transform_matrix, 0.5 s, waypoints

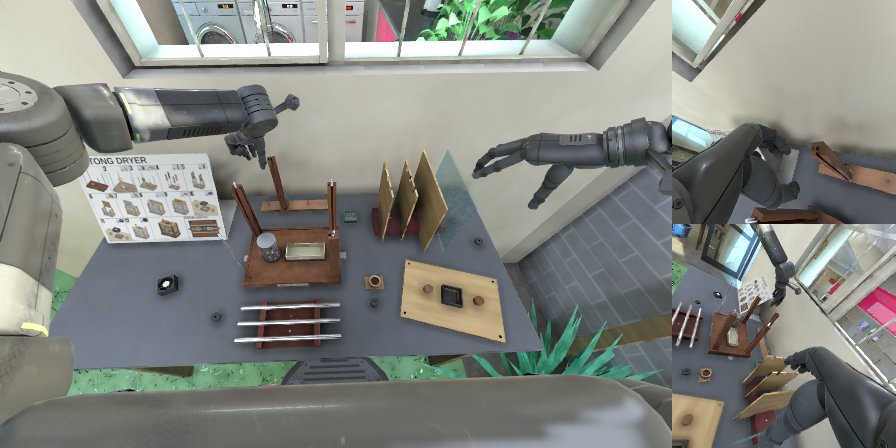R 386 -346 374, 12 17 -98, 56 80 21, 96, tips 15 -12 123, 21 106 124, 4 106 125, -13 107 122, -28 104 102. L 613 201 273, 3 3 -100, -74 -67 -4, 39, tips 15 -20 124, 24 -74 126, 6 -74 126, -10 -40 66, -21 -39 59. Base. Head -2 54. Camera 66 -4 712, 58 -2 -81, -3 -100 0
right matrix: -0.821 0.558 0.121 0.386 0.571 0.803 0.170 -0.346 -0.003 0.209 -0.978 0.374; gripper: 0.096; thumb: 0.015 -0.012 0.123; index: 0.021 0.106 0.124; middle: 0.004 0.106 0.125; ring: -0.013 0.107 0.122; little: -0.028 0.104 0.102
left matrix: 0.668 -0.744 0.027 0.613 -0.744 -0.667 0.031 0.201 -0.005 -0.041 -0.999 0.273; gripper: 0.039; thumb: 0.015 -0.020 0.124; index: 0.024 -0.074 0.126; middle: 0.006 -0.074 0.126; ring: -0.010 -0.040 0.066; little: -0.021 -0.039 0.059
base: 0.000 0.000 0.000
head: -0.034 0.941

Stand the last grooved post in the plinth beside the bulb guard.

right matrix: -0.821 0.558 0.122 0.386 0.571 0.803 0.170 -0.346 -0.003 0.209 -0.978 0.374
left matrix: 0.271 -0.962 0.043 0.660 -0.963 -0.271 0.009 0.174 0.003 -0.044 -0.999 0.267; gripper: 0.040; middle: 0.006 -0.074 0.125; little: -0.022 -0.040 0.059
head: -0.035 0.941
